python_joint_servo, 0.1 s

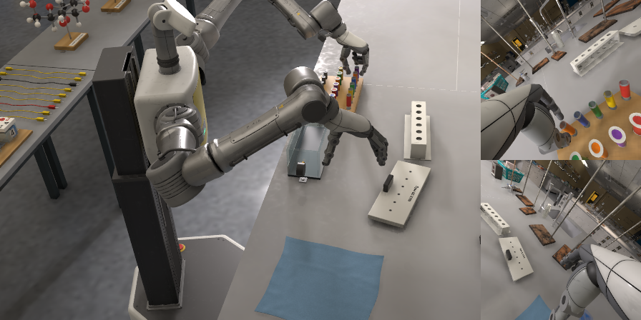R joints 99 107 -72 90 -76 79 -172, 521 -498 303, 0 0 -100, 100 0 0, 104, tips 9 -10 133, 25 112 135, 7 113 135, -11 113 131. L joints 101 78 -102 121 70 -46 58, 652 254 86, 0 0 -100, -96 29 0, 15, tips 15 -28 134, 16 -73 136, 7 -47 80, -11 -43 71. Torso joints 642. Base. Camera 331 -1611 1184, -5 79 -61, 100 -1 -9
right.servo_j([1.735, 1.865, -1.262, 1.568, -1.331, 1.380, -3.002])
right.gripper.move(0.104)
right.move_thumb(0.009, -0.010, 0.133)
right.move_index(0.025, 0.112, 0.135)
right.move_middle(0.007, 0.113, 0.135)
right.move_ring(-0.011, 0.113, 0.131)
left.servo_j([1.756, 1.368, -1.774, 2.109, 1.214, -0.796, 1.017])
left.gripper.move(0.015)
left.move_thumb(0.015, -0.028, 0.134)
left.move_index(0.016, -0.073, 0.136)
left.move_middle(0.007, -0.047, 0.080)
left.move_ring(-0.011, -0.043, 0.071)
torso.move(0.642)
base.move(0.000, 0.000, 0.000)

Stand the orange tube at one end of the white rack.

right.servo_j([1.735, 1.866, -1.262, 1.568, -1.330, 1.380, -3.002])
left.servo_j([1.744, 1.370, -1.775, 2.112, 1.197, -0.790, 1.025])
left.move_index(0.016, -0.072, 0.135)
left.move_ring(-0.011, -0.044, 0.071)
